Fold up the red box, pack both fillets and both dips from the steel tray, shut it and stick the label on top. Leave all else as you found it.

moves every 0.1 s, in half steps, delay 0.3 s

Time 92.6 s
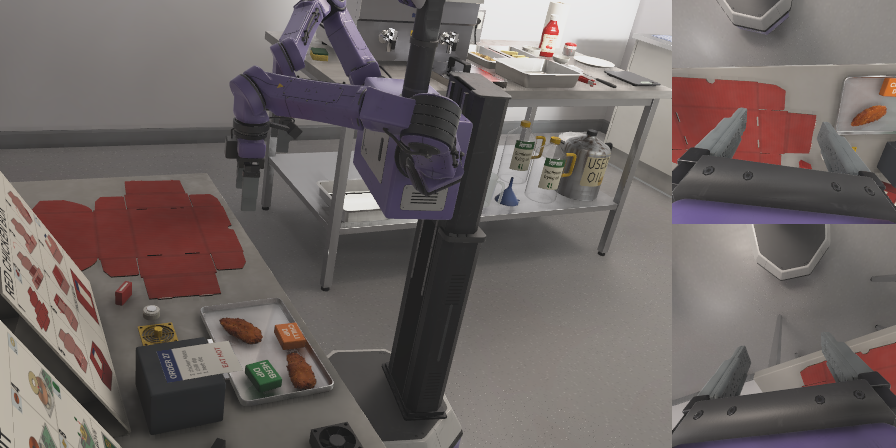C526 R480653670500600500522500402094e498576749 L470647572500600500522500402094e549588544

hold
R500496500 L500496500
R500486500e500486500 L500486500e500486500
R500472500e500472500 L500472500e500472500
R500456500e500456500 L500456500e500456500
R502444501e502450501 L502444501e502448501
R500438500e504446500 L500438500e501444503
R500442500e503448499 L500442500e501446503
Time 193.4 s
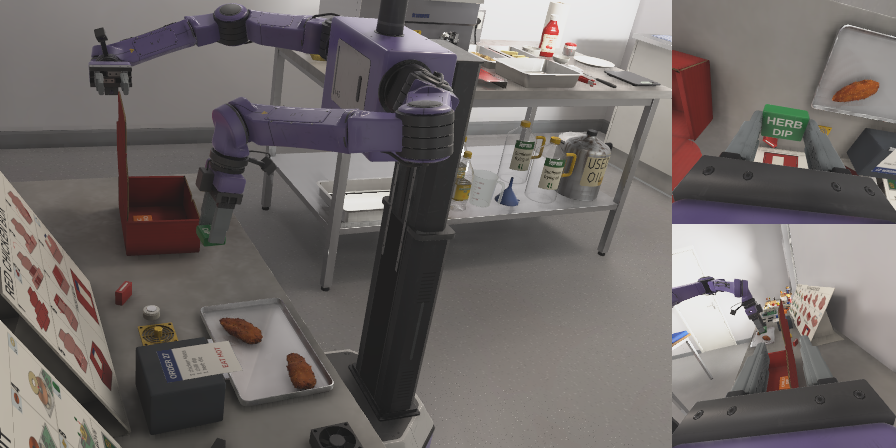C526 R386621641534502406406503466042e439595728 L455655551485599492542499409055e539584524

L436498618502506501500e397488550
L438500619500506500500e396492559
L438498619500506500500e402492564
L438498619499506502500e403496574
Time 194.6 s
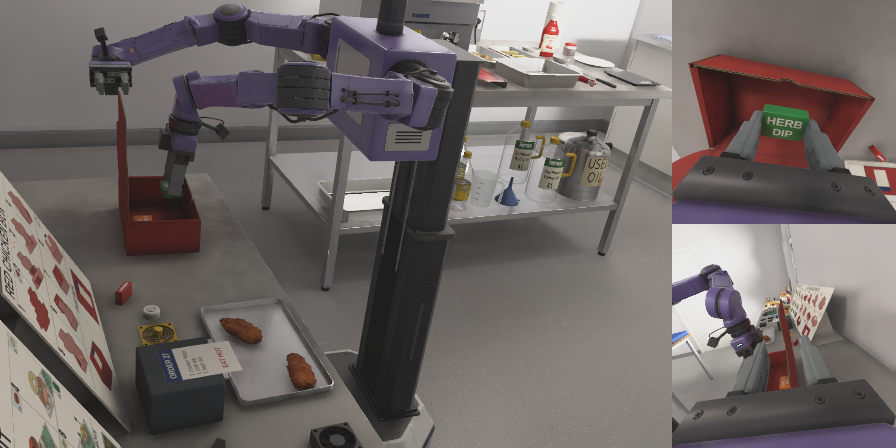C526 R386622641534502406406503466042e439595729 L426667607485599493534499406055e492586556

L498554495
L497530496
L499514497500500500510
L501502498500502500508e502510497
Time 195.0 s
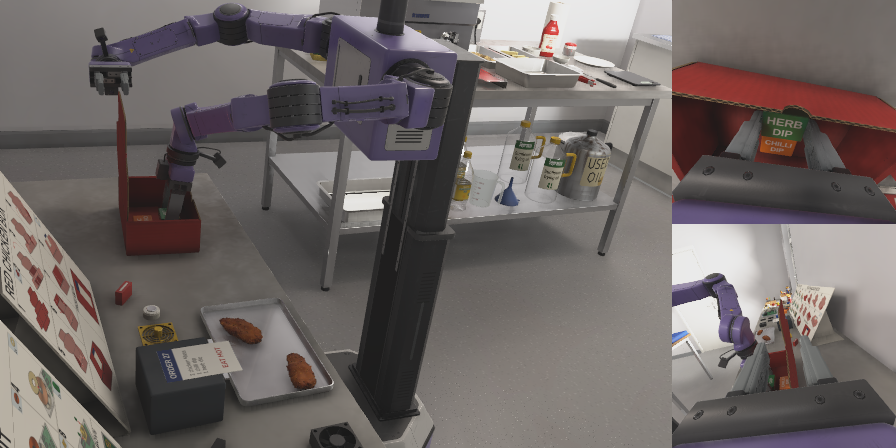C526 R386622640534502406406503466042e439595728 L425682607484599494533499406055e490594558

hold
L501500498
L500496500
L500480500
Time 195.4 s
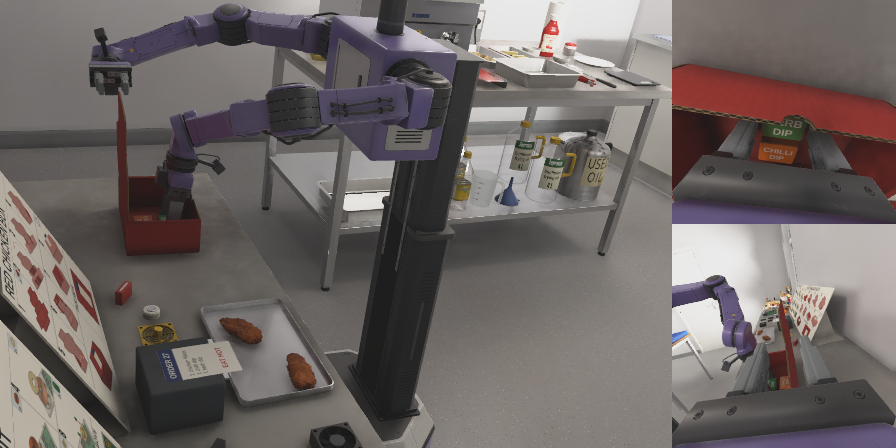C526 R386622641534502406406503466042e439596729 L425684607484599494533499406063e490595558

L502460501
L502432501
L505412498e511454485
L509398484500502500500e523448471
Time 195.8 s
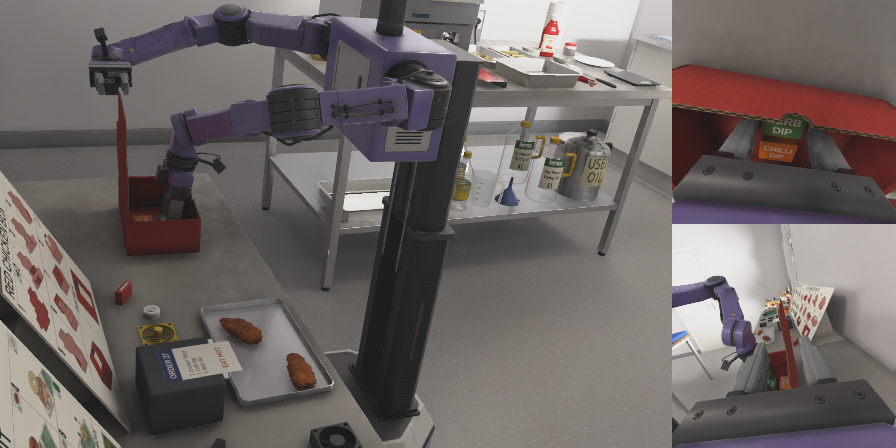C526 R386622641534502406406503466042e439596729 L425681607484599494533499406063e490594557

L517400461501506498500e535450458
L524426429500516496500e552464440
L532456401499524493500e561484431
L538484384499530493500e571502425
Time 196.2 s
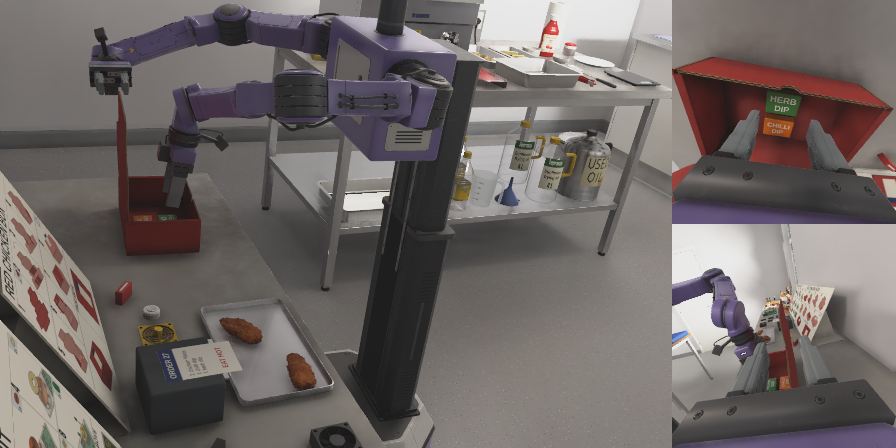C526 R386622641534502406406503466042e439596729 L427664605484598494532500405063e494585553

L539494377499532493500e578512427
L541498377499532493500e578516434
L543500378498532492505e578514443
L550504381498532492500e578512450
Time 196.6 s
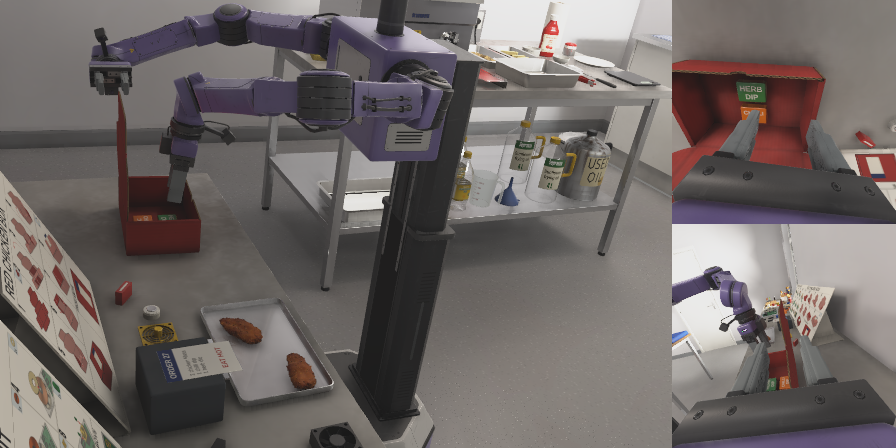C526 R386622640534502406406503466042e439596729 L433659586486599497516499401063e506583540

L554506386497532494500e584518453
L563510391499532493500
L570514395499532493500
L575516398499532493500
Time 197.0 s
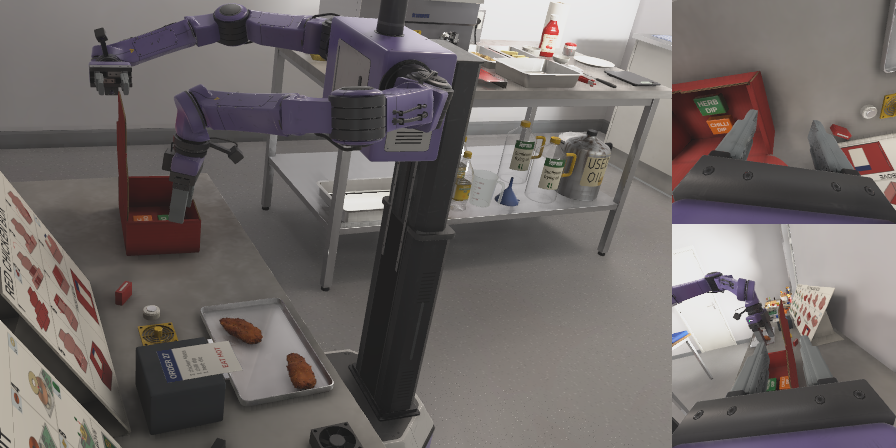C526 R386621641534502406406503466042e439596729 L441659565490599498496498400068e520586530

L577516399497532494500
L576516401497532494500e589518481
L576518401498530492500e586520486
L576516401499530493500
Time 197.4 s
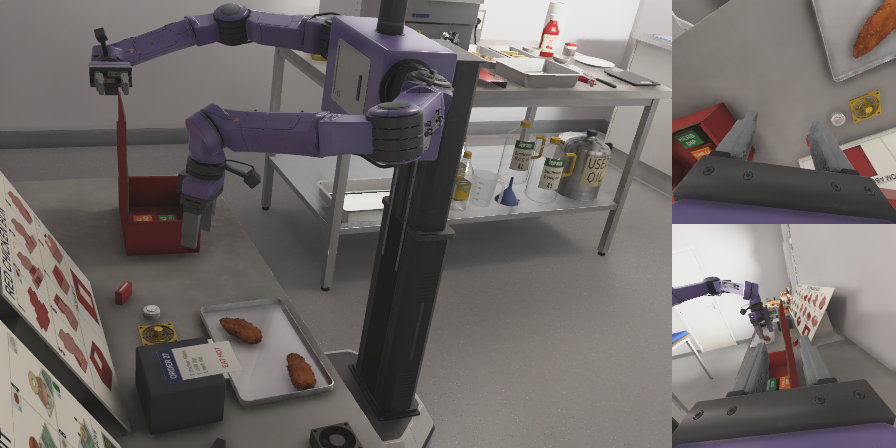C526 R386621640534502406406503466042e439595728 L454661547493600500476498403068e536589524

L576516401499530493500
L570514408499530493500
L564514419498526495500
L551510433498522495500
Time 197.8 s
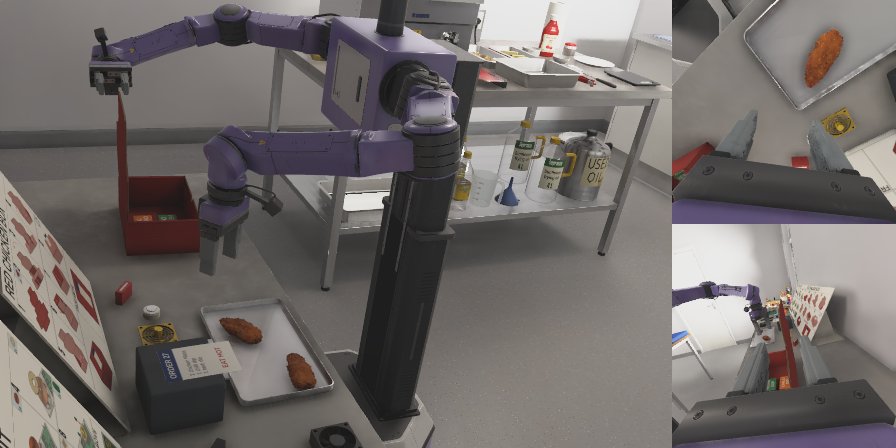C526 R386621641534502406406503466042e439596729 L467664529497600500457499410068e551592522

L542508446497518496500
L524504465
hold
L502500497
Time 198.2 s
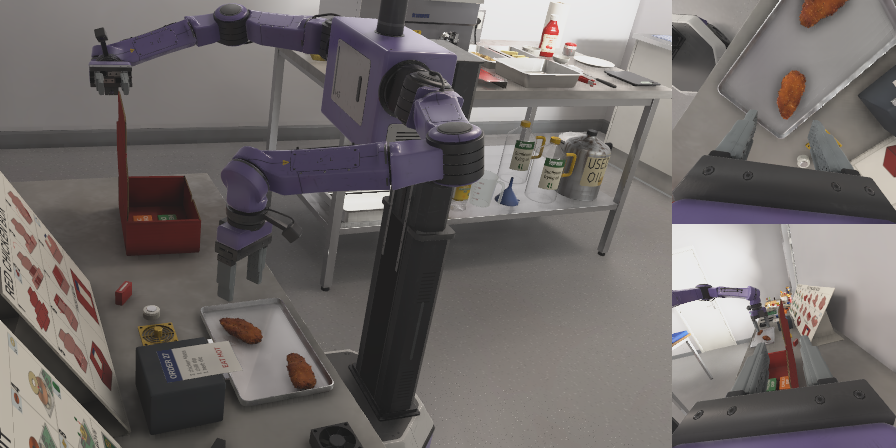C526 R386621641534502406406503466042e439596729 L477666516500600500444500417068e559593523

hold
hold
L498538503500500500493
L499574506
L500594504501502498500
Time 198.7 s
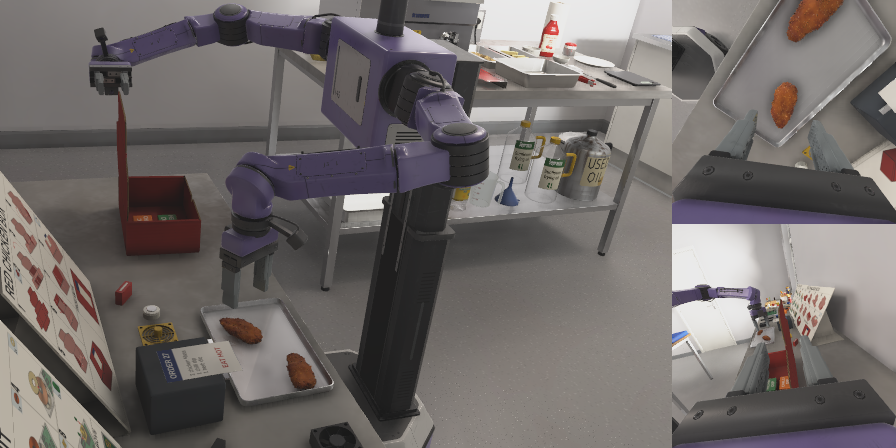C526 R386622641534502406406503466042e439596729 L479667514500600499443500418068e560593523

L499584502500502500496
L500564500
L501548503
L502526501
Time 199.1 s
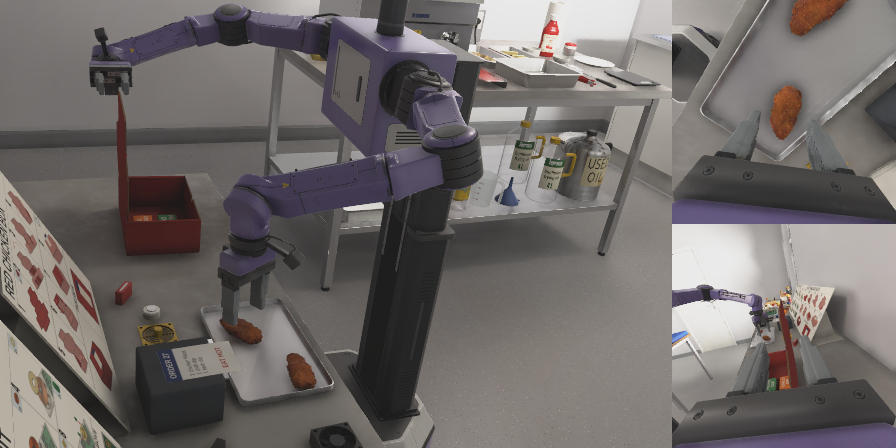C526 R386622640534502406406503466042e439596729 L478680514501600500442500418057e556595523

hold
hold
hold
L500500500500500500493
